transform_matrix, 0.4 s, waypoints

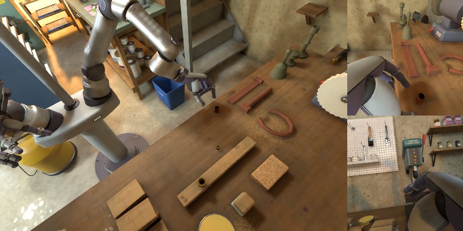R 424 -68 219, 66 56 -50, 74 -40 54, 106, tips 16 -12 136, 28 115 137, 5 116 138, -18 116 134. L 556 522 60, 63 -3 -78, 11 -99 12, 23, tips 16 -20 136, 25 -83 138, 6 -37 98, -11 -31 88. Camera 888 171 611, -53 27 -80, 60 79 -12
right matrix: -0.106 0.741 0.663 0.424 0.727 -0.397 0.561 -0.068 0.679 0.541 -0.496 0.219; gripper: 0.106; thumb: 0.016 -0.012 0.136; index: 0.028 0.115 0.137; middle: 0.005 0.116 0.138; ring: -0.018 0.116 0.134
left matrix: 0.773 0.106 0.626 0.556 0.156 -0.988 -0.025 0.522 0.615 0.117 -0.780 0.060; gripper: 0.023; thumb: 0.016 -0.020 0.136; index: 0.025 -0.083 0.138; middle: 0.006 -0.037 0.098; ring: -0.011 -0.031 0.088

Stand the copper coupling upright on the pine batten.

right matrix: -0.106 0.741 0.663 0.424 0.727 -0.397 0.560 -0.068 0.678 0.542 -0.496 0.219
left matrix: 0.774 0.118 0.622 0.555 0.161 -0.987 -0.012 0.531 0.613 0.110 -0.783 0.052; gripper: 0.024; thumb: 0.017 -0.020 0.137; index: 0.025 -0.082 0.138; middle: 0.005 -0.037 0.098; ring: -0.011 -0.031 0.087
